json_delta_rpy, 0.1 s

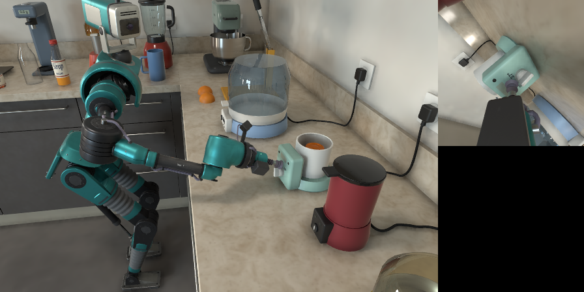R 532 -505 64, 91 9 -41, -41 30 -86, 40. Camera 276 -1153 530, 12 85 -51, 99 -14 -1

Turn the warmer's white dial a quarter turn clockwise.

{"arm": {"position": {"x": 0.5, "y": -0.5, "z": -2.4}}}
